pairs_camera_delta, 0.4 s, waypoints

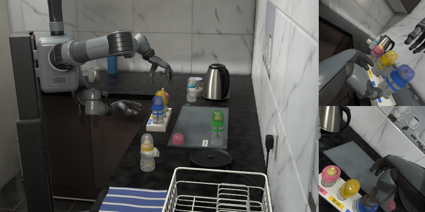R 11 -124 1952, 1 94 33, 100 -1 0, 69, tips 16 4 123, 27 89 125, 6 89 124, -13 40 66. L -108 20 1959, 96 29 -7, -16 32 -94, 64, tips 17 -6 124, 27 -87 125, 6 -87 125, -13 -40 67. Base. Camera 727, -1 -95 -32

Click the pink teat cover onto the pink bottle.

R: position x=+39 y=+112 z=-107 rotation rx=+0.0 ry=-4.6 rz=-1.4 grip=-1 thumb thumb_x=+0 thumb_y=-1 thumb_z=+0 index index_x=+0 index_y=+1 index_z=+0 middle middle_x=+0 middle_y=+0 middle_z=+0 ring ring_x=+0 ring_y=+0 ring_z=+0 | L: position x=+0 y=+1 z=-1 rotation rx=+0.1 ry=+0.0 rz=+0.0 grip=-1 thumb thumb_x=+0 thumb_y=+0 thumb_z=+0 index index_x=+0 index_y=+0 index_z=+0 middle middle_x=+0 middle_y=-1 middle_z=+0 ring ring_x=+0 ring_y=+0 ring_z=+0 | base forward=+0 left=+0 turn_left=+0.0
